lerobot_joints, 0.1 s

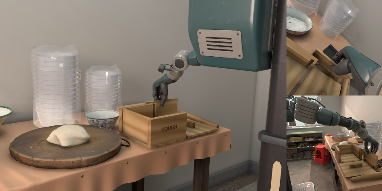R joints 46 61 -61 77 56 -41 26, 610 -404 97, 0 0 -100, 100 -8 0, 4, tips 16 36 124, 21 56 125, 4 55 125, -12 52 122, -28 53 110. Torso joints 699. Base. Camera -353 757 446, 66 -72 -21, -73 -68 2
{"j1.pos": 46.0, "j2.pos": 60.9, "j3.pos": -60.6, "j4.pos": 76.5, "j5.pos": 56.1, "j6.pos": -40.7, "j7.pos": 26.4, "grip.pos": 4, "thumb_x.pos": 15.6, "thumb_y.pos": 36.2, "thumb_z.pos": 124.3, "index_x.pos": 21.4, "index_y.pos": 56.1, "index_z.pos": 125.3, "middle_x.pos": 3.6, "middle_y.pos": 54.8, "middle_z.pos": 125.1, "ring_x.pos": -12.4, "ring_y.pos": 52.0, "ring_z.pos": 122.2, "little_x.pos": -27.9, "little_y.pos": 52.9, "little_z.pos": 109.5, "t1.pos": 699.0, "forward.pos": 0.0, "left.pos": 0.0, "turn_left.pos": 0.0}

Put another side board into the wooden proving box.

{"j1.pos": 47.9, "j2.pos": 62.9, "j3.pos": -59.4, "j4.pos": 79.8, "j5.pos": 57.3, "j6.pos": -44.4, "j7.pos": 26.3, "grip.pos": 0, "thumb_x.pos": 15.6, "thumb_y.pos": 44.3, "thumb_z.pos": 121.9, "index_x.pos": 21.1, "index_y.pos": 51.9, "index_z.pos": 123.9, "middle_x.pos": 3.7, "middle_y.pos": 53.6, "middle_z.pos": 123.9, "ring_x.pos": -12.6, "ring_y.pos": 50.0, "ring_z.pos": 121.3, "little_x.pos": -27.8, "little_y.pos": 52.9, "little_z.pos": 109.5, "t1.pos": 699.1, "forward.pos": 0.1, "left.pos": 0.0, "turn_left.pos": 0.0}
